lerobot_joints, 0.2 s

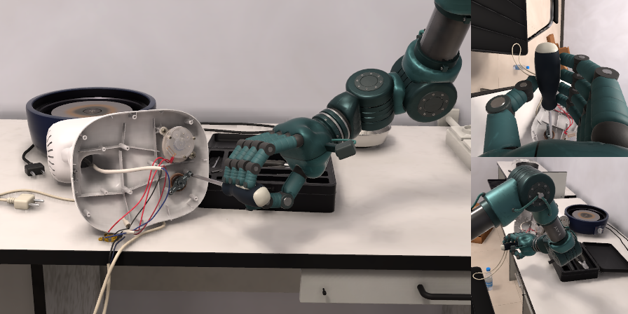R joints -11 56 101 -74 28 -64, 426 375 118, -49 77 -41, -4 45 89, 24, tips 0 -23 145, 35 19 146, 12 20 146, -12 18 146, -35 16 146. Camera -571 403 510, 94 -1 -33, 0 -100 2
{"j1.pos": -11.0, "j2.pos": 56.0, "j3.pos": 100.8, "j4.pos": -73.8, "j5.pos": 28.1, "j6.pos": -63.6, "grip.pos": 19, "thumb_x.pos": 0.0, "thumb_y.pos": -23.4, "thumb_z.pos": 144.5, "index_x.pos": 34.5, "index_y.pos": 18.8, "index_z.pos": 146.2, "middle_x.pos": 11.5, "middle_y.pos": 19.6, "middle_z.pos": 145.9, "ring_x.pos": -11.5, "ring_y.pos": 17.8, "ring_z.pos": 146.4, "little_x.pos": -34.5, "little_y.pos": 15.8, "little_z.pos": 146.4}

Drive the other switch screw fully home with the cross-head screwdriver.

{"j1.pos": -9.7, "j2.pos": 59.7, "j3.pos": 99.8, "j4.pos": -79.1, "j5.pos": 26.1, "j6.pos": -64.1, "grip.pos": 7, "thumb_x.pos": 0.0, "thumb_y.pos": 5.4, "thumb_z.pos": 131.6, "index_x.pos": 34.5, "index_y.pos": 7.4, "index_z.pos": 142.1, "middle_x.pos": 11.5, "middle_y.pos": 8.3, "middle_z.pos": 142.5, "ring_x.pos": -11.5, "ring_y.pos": 7.6, "ring_z.pos": 143.2, "little_x.pos": -34.5, "little_y.pos": 5.9, "little_z.pos": 142.9}
